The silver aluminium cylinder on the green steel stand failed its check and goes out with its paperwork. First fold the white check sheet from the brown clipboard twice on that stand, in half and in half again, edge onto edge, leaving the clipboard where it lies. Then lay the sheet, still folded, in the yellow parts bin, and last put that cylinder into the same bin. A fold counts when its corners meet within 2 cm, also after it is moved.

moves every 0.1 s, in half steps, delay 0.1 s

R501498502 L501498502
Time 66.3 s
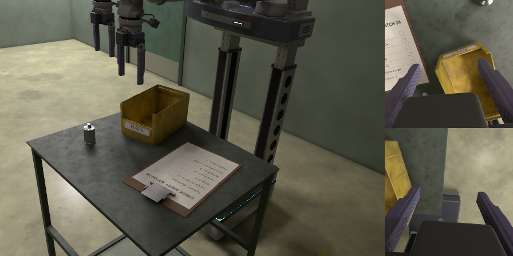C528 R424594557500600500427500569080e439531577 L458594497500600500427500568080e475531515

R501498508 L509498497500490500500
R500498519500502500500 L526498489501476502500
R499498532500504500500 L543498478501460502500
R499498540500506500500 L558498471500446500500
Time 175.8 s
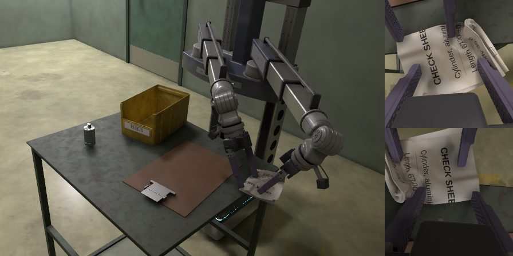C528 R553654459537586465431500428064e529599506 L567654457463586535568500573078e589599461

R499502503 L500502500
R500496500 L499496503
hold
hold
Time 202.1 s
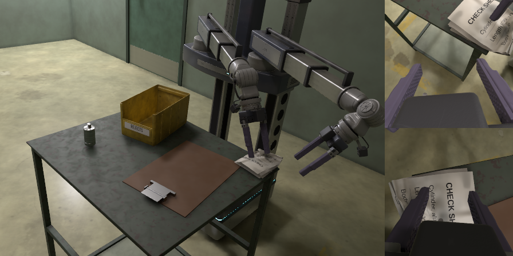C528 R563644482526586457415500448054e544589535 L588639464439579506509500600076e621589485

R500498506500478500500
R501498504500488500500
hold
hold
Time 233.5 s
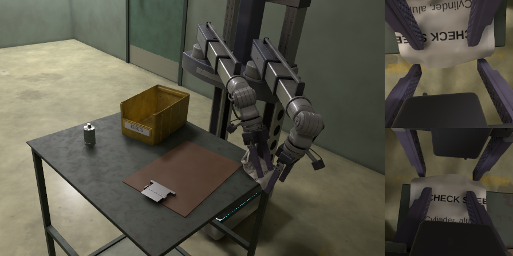C528 R569654473537586465432500427047e543600519 L577661466484598514566500575078e587600482

L549482489515482518500
L542482494512484515500
L532486495508488512500
L516490498505494507500
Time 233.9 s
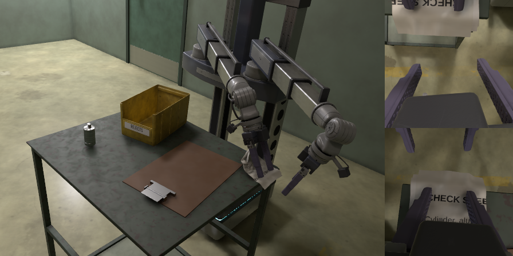C528 R569654473537586465432500427047e543600519 L587658464470593521557500582078e603600475

hold
hold
hold
R497494499 L498492501
R497482499e501480496 L498480501e500480500
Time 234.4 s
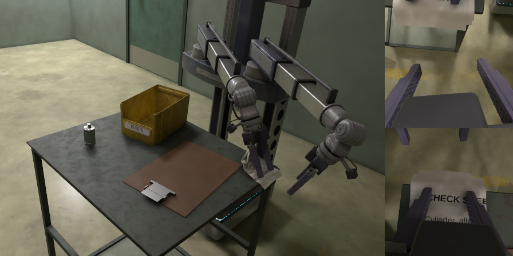C528 R569654473537586465432500427047e543600519 L589657463466591522555500584078e607600474

R500464500e501466497 L498462501e500466500
R499454503e501456497 L499452503e502456499
R499456503e499460498 L499454503e502460499
R498470501e499474498 L500470500e502474499
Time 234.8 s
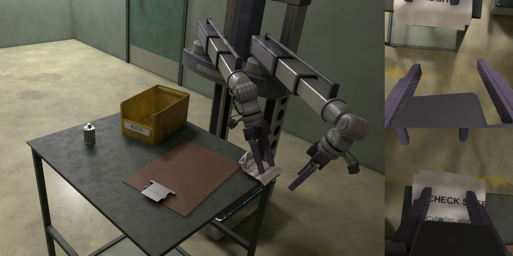C528 R569649473536587466432500427048e543594519 L589652463466591522555500584078e607594474

hold
hold
L499498503
hold
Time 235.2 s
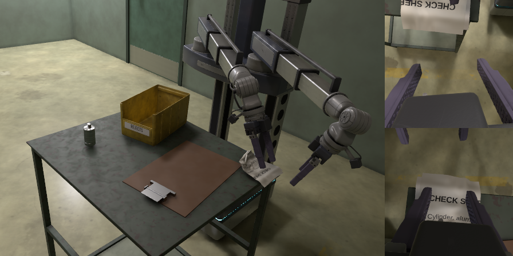C528 R569645472536587466432500427048e543591519 L589649463466592522555500584078e607591474

hold
hold
hold
R501492502 L498490501
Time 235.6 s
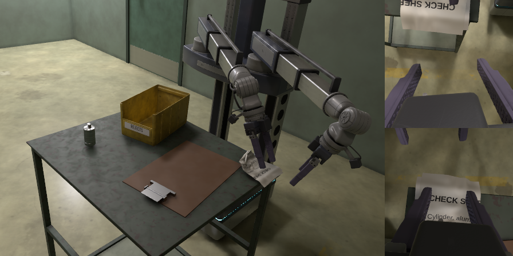C528 R569645472536587466432500427048e543591519 L589649463467592522555500584078e607591475

R499478503e499482498 L498478501e502482499
R499462503e499466498 L499462503e502466499
R499456503e499460498 L501456502e502460499
R501464502e501466497 L501462502e502466499
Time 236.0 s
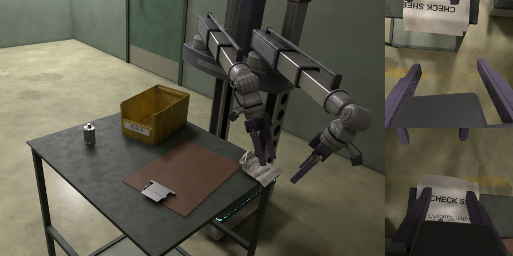C528 R569642473536587466432500427048e543587519 L589645463466592522555500584078e607587474

R500480500
hold
R498498501
hold
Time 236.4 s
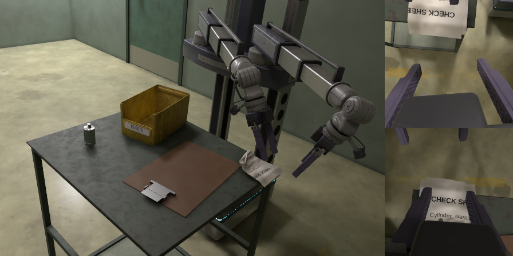C528 R569638472537586466432500427048e543583519 L589641463466592522555500584078e607583474

R499496503
hold
R496498506506508498500
R492500513514520493500
R485504522523534488496
R480506528531546485500
